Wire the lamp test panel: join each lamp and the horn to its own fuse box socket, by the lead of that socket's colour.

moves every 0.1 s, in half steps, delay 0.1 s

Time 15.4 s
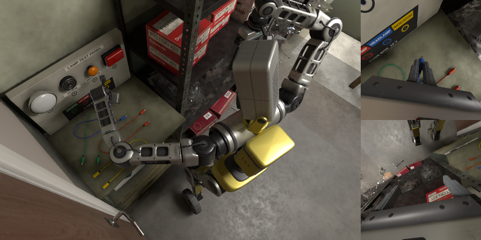C563 R575675420497600500416498446110e645643422 L428753404500590544600500498012e458705314

L467504508521434506500
L463510509529438510500
L459516511534442518500
L455518514535446522500
L458524515531458520500
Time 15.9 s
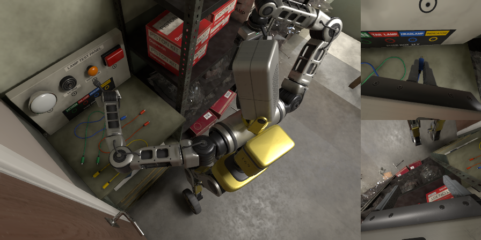C563 R575675420497600501416498446110e645643422 L418755405466579550583501555012e458707309

L462530517523470519500
L471530514514484512500
L483526508
L492514503
L496506500
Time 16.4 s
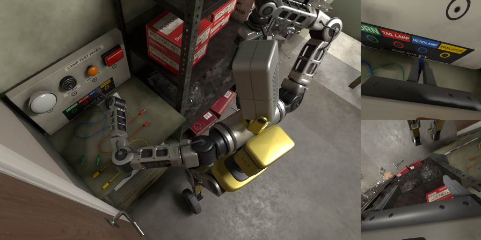C563 R575675420497600501416498446110e645643422 L410762409444564553568500573012e459713312

hold
L500500500
hold
L495498507
L488498514
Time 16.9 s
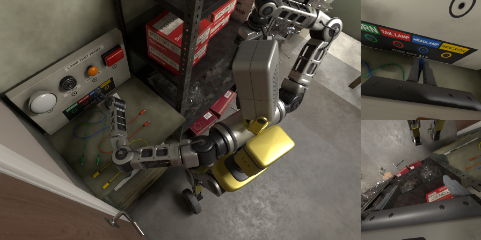C563 R575675420497600501416498446110e645643422 L409763409444564552568500573012e459713312

L486500516
L486500514
L487498512
L489498509
L489500509
